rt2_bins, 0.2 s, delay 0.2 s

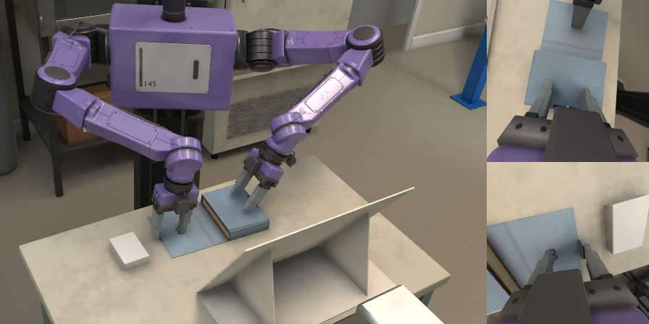R 518 -11 20, 5 -13 -99, 37 -92 14, 61. L 442 174 50, 19 -46 -87, -93 -38 0, 56. Camera 1600 -55 1010, -80 15 -58, 11 99 10

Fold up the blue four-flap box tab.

0 126 132 127 135 132 128 91 128 128 128 128 128 128 103
